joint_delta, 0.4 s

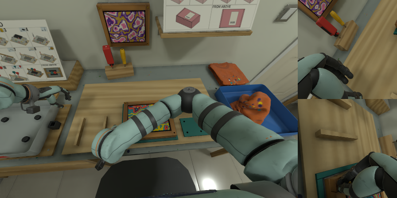R joints 75 5 -84 112 86 -134 130, 281 92 71, -1 -32 -95, 86 49 -17, 0, tips 11 34 104, 18 41 105, 3 43 105. L joints 58 104 -67 127 83 -39 42, 425 340 167, 0 0 -100, -94 35 0, 28, tips 13 -19 105, 18 -60 106, 3 -59 105. Torso joints 257. Base. Camera 127 -4 573, 57 -6 -82, -8 -100 1

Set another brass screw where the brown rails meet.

R503501502501504499500523t502488500i499518499m500514501 L500500500500500500500501t500500500i500500500m500500500 B500500500
